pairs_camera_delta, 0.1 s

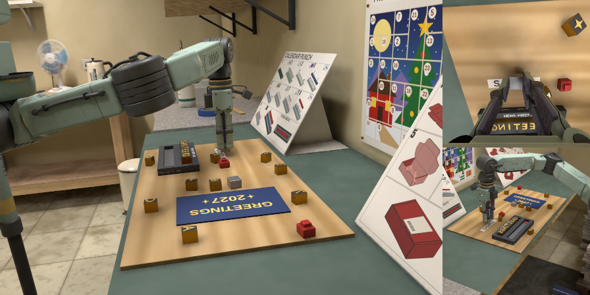R 9 -19 1015, 7 96 28, 9 27 -96, 25. Camera 1177, -7 -96 -28

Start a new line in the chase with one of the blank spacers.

position x=-7 y=-24 z=-5 rotation rx=-0.2 ry=-3.2 rz=-0.9 grip=-4
